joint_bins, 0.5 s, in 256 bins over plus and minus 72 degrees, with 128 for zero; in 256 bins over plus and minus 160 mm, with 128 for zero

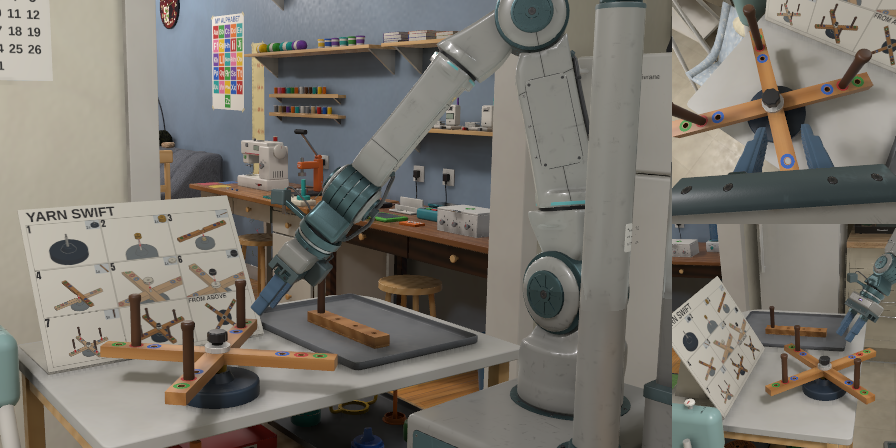R joints 8 8 46 136 90 -9 92, 439 257 994, 53 31 -79, 51 -86 0, 40. Torso joints 497. Camera -580 978 1310, 75 -64 -15, -64 -76 1

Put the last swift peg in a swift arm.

143 131 118 121 147 127 107 92 128
